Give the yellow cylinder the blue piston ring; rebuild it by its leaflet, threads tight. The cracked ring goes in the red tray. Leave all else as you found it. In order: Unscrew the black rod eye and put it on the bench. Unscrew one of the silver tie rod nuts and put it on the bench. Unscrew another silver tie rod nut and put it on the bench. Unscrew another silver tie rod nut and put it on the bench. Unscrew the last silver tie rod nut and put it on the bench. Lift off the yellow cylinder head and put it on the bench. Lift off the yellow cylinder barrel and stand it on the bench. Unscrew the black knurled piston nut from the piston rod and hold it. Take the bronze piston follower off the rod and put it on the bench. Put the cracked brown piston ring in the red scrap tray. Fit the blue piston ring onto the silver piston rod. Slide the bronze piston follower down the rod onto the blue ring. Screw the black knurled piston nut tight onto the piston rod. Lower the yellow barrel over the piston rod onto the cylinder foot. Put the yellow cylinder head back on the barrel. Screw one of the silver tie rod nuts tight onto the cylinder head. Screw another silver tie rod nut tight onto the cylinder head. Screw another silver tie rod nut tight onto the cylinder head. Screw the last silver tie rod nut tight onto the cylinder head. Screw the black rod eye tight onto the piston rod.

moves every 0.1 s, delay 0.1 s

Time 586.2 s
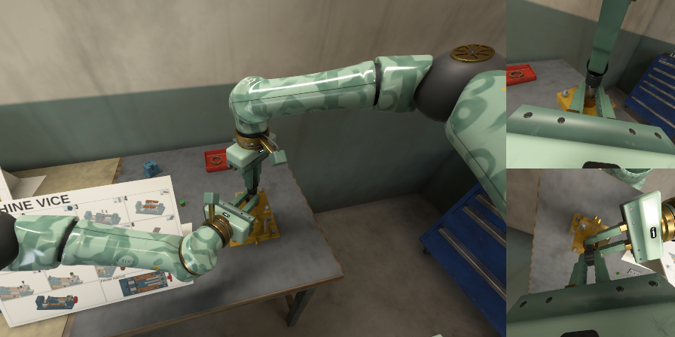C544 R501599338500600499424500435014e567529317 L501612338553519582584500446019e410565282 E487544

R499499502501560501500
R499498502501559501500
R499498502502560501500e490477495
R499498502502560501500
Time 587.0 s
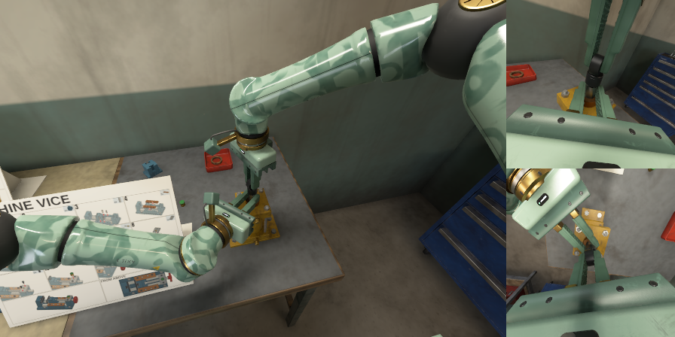C544 R501599338500600499453501588014e560513314 L501612338553519582584500446019e410565282 E487544

R499498503502513500500
hold
hold
R499498502502501501528
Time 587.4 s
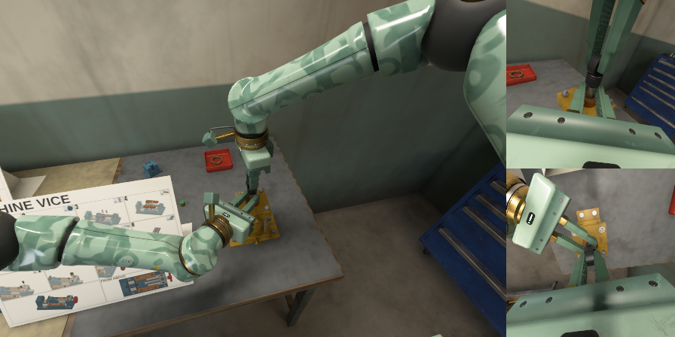C544 R501599338501600499471501596014e558510313 L501612338553519583584500446019e410565282 E487544

hold
hold
hold
R500499499501496500500
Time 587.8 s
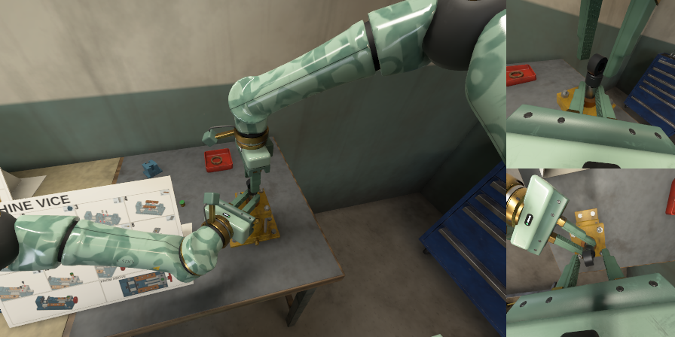C544 R501599338500600501472499596042e558510312 L501612338554519582584500446019e410565281 E487544

R500500499501476500500
R500500499500454500500
R501499499500444499500
R501499499500443499500
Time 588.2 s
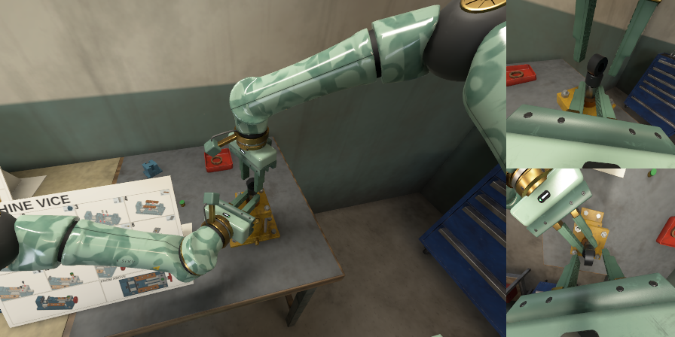C544 R501599338499600501431499572042e561513314 L501612338553519582584500446019e410565281 E487544

R500500499500442500500
R500500499499442500500
R501500499499442499500e506515503
R500500499500442500500
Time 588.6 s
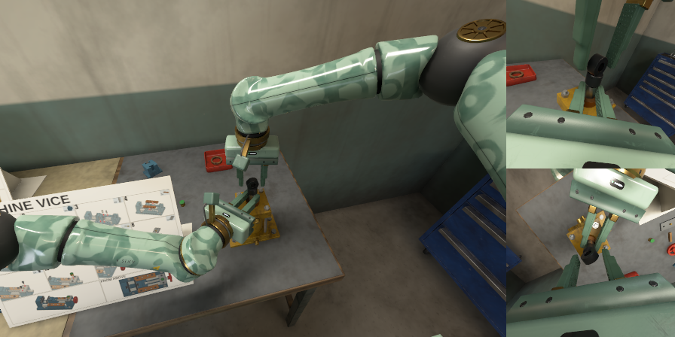C544 R501599338499600500401499490042e565522316 L501612338553519582584500446019e410565281 E487544

R500500499500443500500
R501500498500443500500
R500500498500442500500
R500499499500442500500
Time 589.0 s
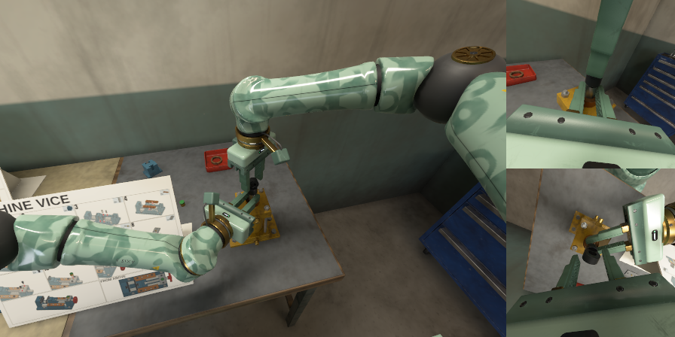C544 R501599338499600500446499416042e568529317 L501612338553519582584500446019e410565281 E487544

R500499499500443500500
R500500499500447500466
R500500499500467500500
R500500499501489500500
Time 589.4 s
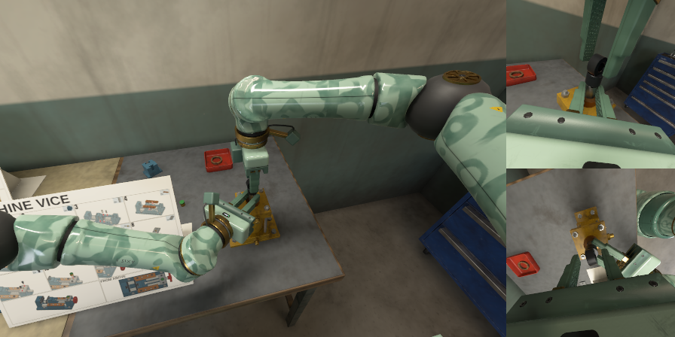C544 R501599338500600499524499403024e569536318 L501612338553519582584500446019e410565281 E487544

hold
R500500501500504499500
R500499501500525499500
R500499501501548500500
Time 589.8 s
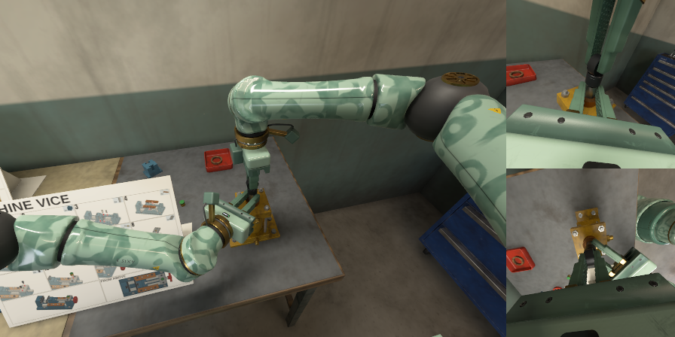C544 R501599338500600499521499402014e569537318 L501612338553519582584500446019e410565282 E487544

R500499501501558500500
R500499501501559500500
R500499501501559500500
R500499501501559500500
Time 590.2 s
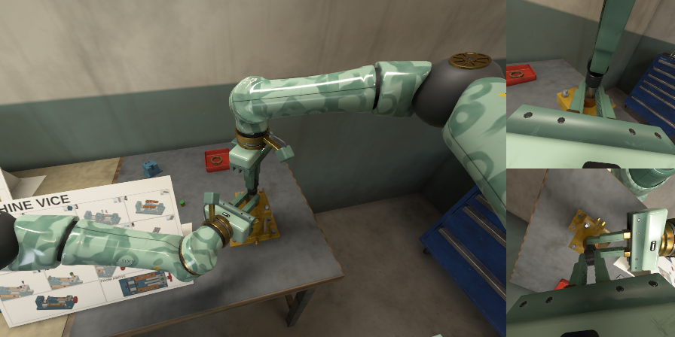C544 R501599338499600499440499420014e568531317 L501612338553519582584500446019e410565282 E487544

R499499501501560500500e494478497
R499499501501560500500
R499499502502560500500
R499499502502559501500
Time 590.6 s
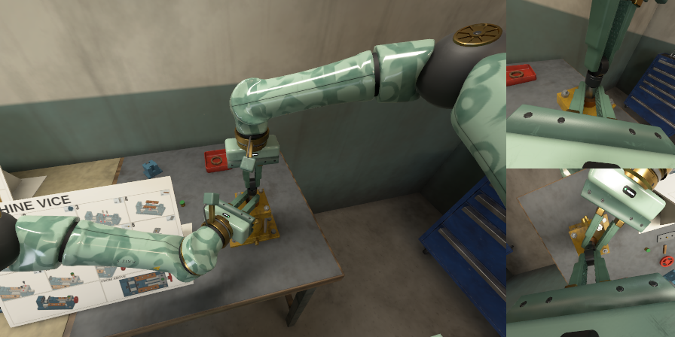C544 R501600338500600499400500497014e565523316 L501612339553519582584500446019e410565282 E487544

R499499502502560501500
R499498502502560501500
R499498502502560501500
R499498502502555501500
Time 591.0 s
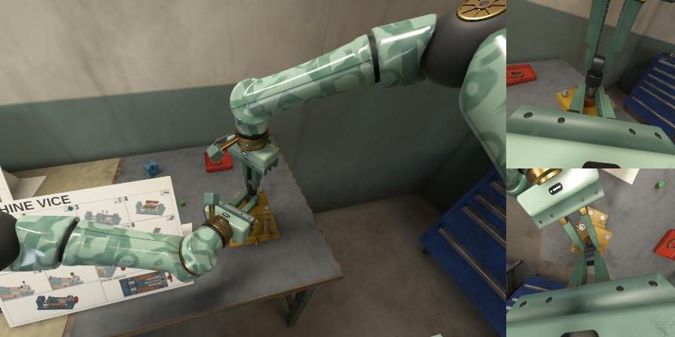C544 R501600338500600499436501577014e561516315 L501612338553519582584500446019e410565282 E487544

R499498502502534501500e490485494
R499498502502512500500
hold
hold
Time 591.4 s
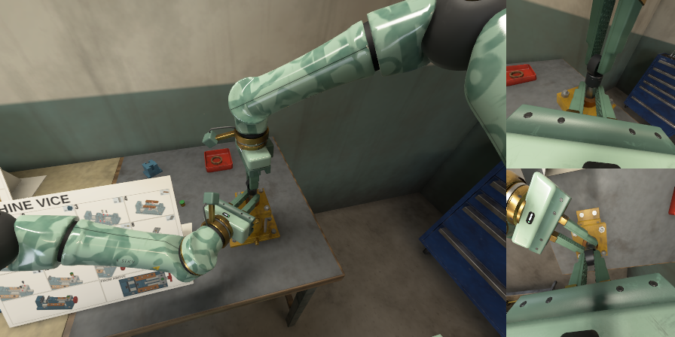C544 R501599338501600499471501596014e558510312 L501612338553519582584499446019e410565282 E487544

R499498502502502501528
hold
hold
hold
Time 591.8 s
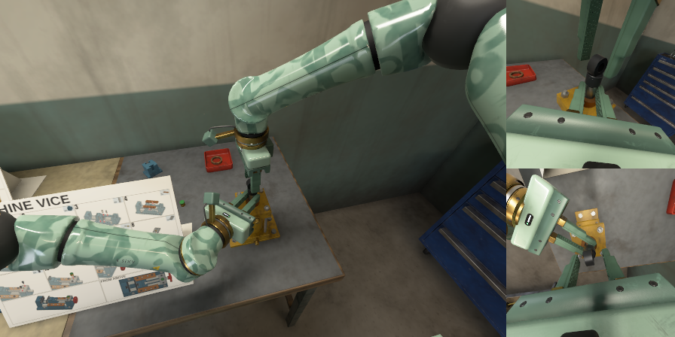C544 R501599338500600500472500596042e558509312 L501612338553519582584500446019e410565281 E487544

R500499499501496500500
R500500499501475500500
R500500499500453500500
R501500500500445499500
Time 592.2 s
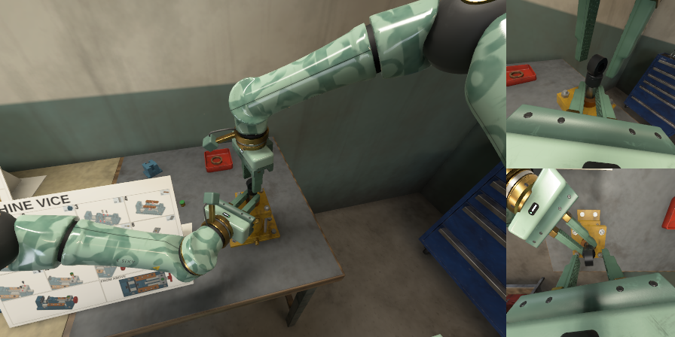C544 R501599338500600501447499585042e559511313 L501612338553519582584500446019e410565282 E487544

R501500499500443499500
R500499498500442500500
R500499499500442500500
R500500499499441499500
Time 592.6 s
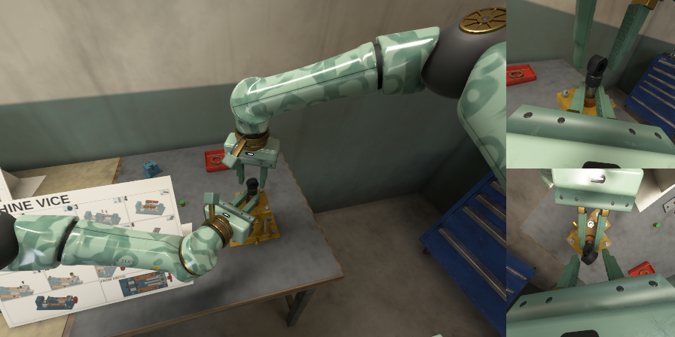C544 R501599338499600501401499512042e564519315 L501612338553519582584500446019e410565281 E487544

R500500499500443499500
R500500498500443500500
R501500498500443500500
R501500499500442500500
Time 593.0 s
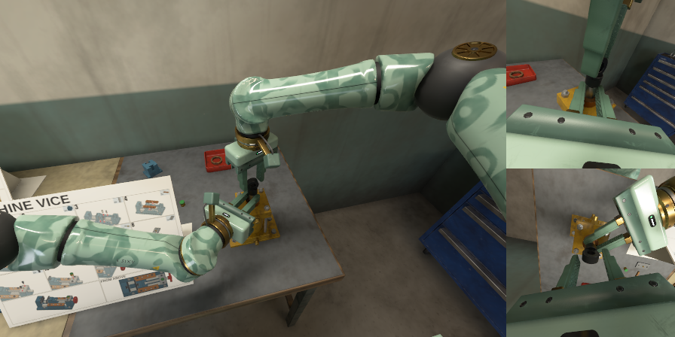C544 R501599338499600500428499430042e567528317 L501612338553519582584500446019e410565281 E487544

R500500499500442499500
R500500499500442499500
R500499499500446500466
R500499499500468500500
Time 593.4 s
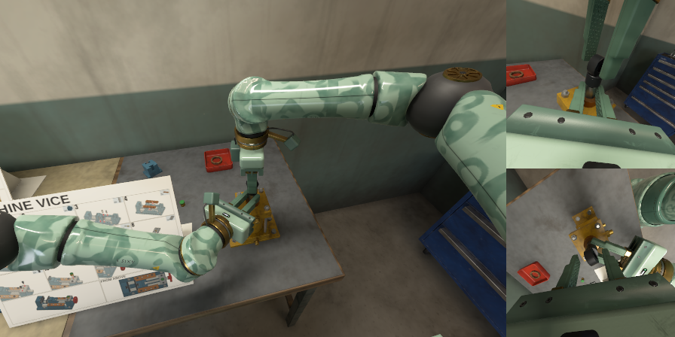C544 R501599338500600500510500400042e568535318 L501612338553519582584500446019e410565281 E487544

R500500498500490500500
hold
R500500501500504500500
R500499501501525500500
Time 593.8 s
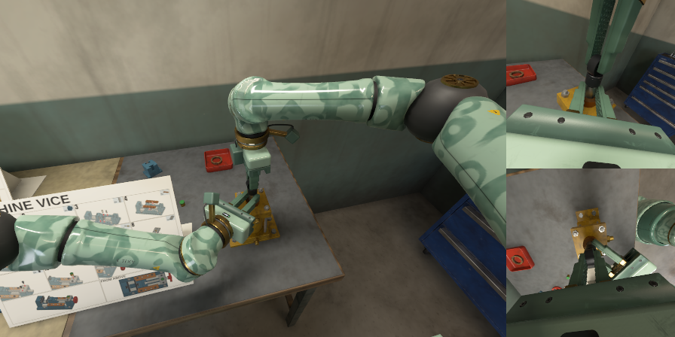C544 R501599338500600499527499404014e569538318 L501612338553519582584500446019e410565282 E487544

R500499501501548500500
R499499501501557500500
R499499501501559500500e495481499
R499499501501559500500
